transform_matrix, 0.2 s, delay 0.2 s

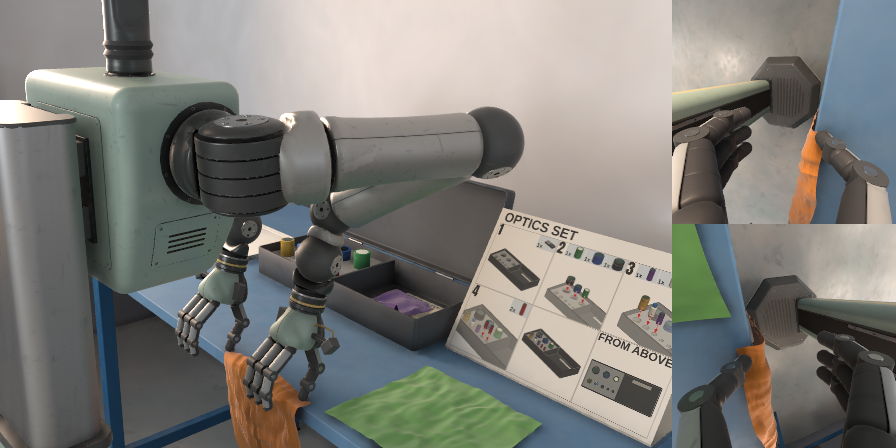R 230 -116 32, -31 2 -95, -95 5 31, 75, tips 0 -47 145, 23 46 147, 0 46 147, -23 46 146. L 242 111 32, -31 2 -95, 95 -6 -31, 74, tips 0 46 145, 23 -46 147, 0 -46 147, -23 -45 147. Base. Camera -415 -899 647, 66 69 -30, 72 -69 2
right matrix: -0.057 -0.949 -0.309 0.230 -0.998 0.053 0.021 -0.116 -0.004 0.309 -0.951 0.032; gripper: 0.075; thumb: 0.000 -0.047 0.145; index: 0.023 0.046 0.147; middle: 0.000 0.046 0.147; ring: -0.023 0.046 0.146
left matrix: 0.063 0.948 -0.311 0.242 0.998 -0.060 0.018 0.111 -0.002 -0.312 -0.950 0.032; gripper: 0.074; thumb: 0.000 0.046 0.145; index: 0.023 -0.046 0.147; middle: 0.000 -0.046 0.147; ring: -0.023 -0.045 0.147
base: 0.000 0.000 0.000

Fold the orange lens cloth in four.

right matrix: -0.057 -0.948 -0.315 0.230 -0.998 0.053 0.022 -0.116 -0.004 0.315 -0.949 0.031; gripper: 0.078; thumb: 0.000 -0.049 0.146; ring: -0.023 0.047 0.146
left matrix: 0.063 0.947 -0.316 0.242 0.998 -0.060 0.018 0.111 -0.002 -0.316 -0.949 0.031; gripper: 0.077; thumb: 0.000 0.049 0.145; ring: -0.023 -0.046 0.147
